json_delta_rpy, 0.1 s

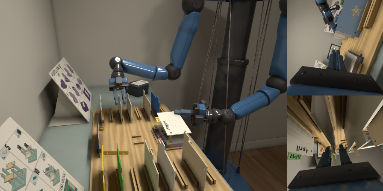R 447 -424 115, 54 47 -70, -66 75 0, 28. L 381 -156 90, 41 -91 3, -10 -8 -99, 2. Base. Camera 1171 103 489, -82 -45 -36, -49 87 1

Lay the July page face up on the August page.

{"right": {"position": {"x": -0.4, "y": -0.6, "z": -3.5}}, "left": {"grip": 0.00}}
